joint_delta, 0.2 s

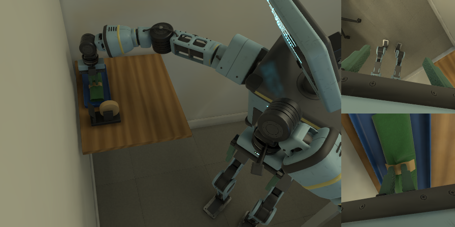R joints 63 85 -46 43 97 -78 -100, 311 -813 38, 0 0 -100, -82 57 0, 14. L joints 132 8 -68 92 -76 112 -92, 432 -7 335, 0 0 -100, 0 -100 0, 110. Torso joints 367. Base. Camera 891 35 963, -55 -37 -74, -64 76 10

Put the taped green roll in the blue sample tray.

R504530510532503479515536 L500501501502500500501500 B500500500
